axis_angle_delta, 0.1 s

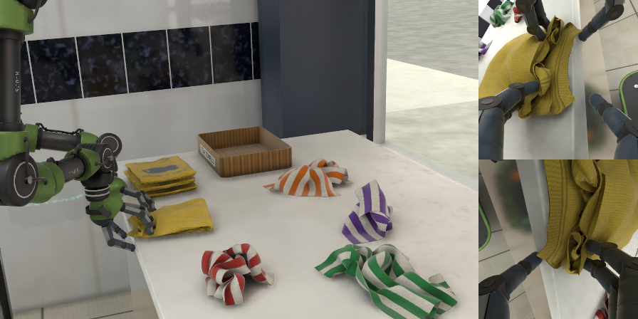R 284 -55 0, 62 -10 -78, 78 0 62, 49, tips 0 -29 146, 12 42 146, -12 32 147. L 295 61 -2, 43 -71 -56, -79 0 -62, 75, tips 0 50 146, 12 -32 147, -12 -53 147. Base. Camera 135 -1486 644, 27 91 -30, 95 -30 -5

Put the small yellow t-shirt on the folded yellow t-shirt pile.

right position: 0.1 0.0 0.2; rotation: -0.03 0.98 -0.19 0.1; gripper: 4.3; thumb: 0.0 0.4 0.0; index: 0.0 -0.4 0.0; middle: 0.0 -0.4 0.0
left position: -0.3 0.0 0.3; rotation: -0.16 0.99 0.04 0.1; gripper: 5.9; thumb: 0.0 -0.9 0.0; index: 0.0 0.3 -0.1; middle: 0.0 0.8 0.0
